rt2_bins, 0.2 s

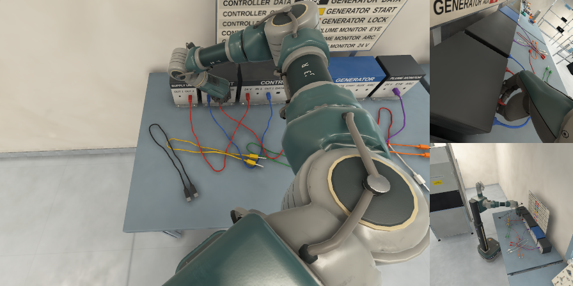R 514 -378 858, 6 -12 -99, -63 -77 6, 7, tips 12 35 124, 25 57 126, 6 55 125, -10 43 56, -22 41 51. Base. Head -37 60. Camera 106 -45 1440, 39 -30 -87, -61 -79 0

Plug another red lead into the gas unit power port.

0 127 128 129 128 128 128 255 128 128 128 128 127 127 128 127 128 128 128 128 128 128 128 128 128 128 128 128
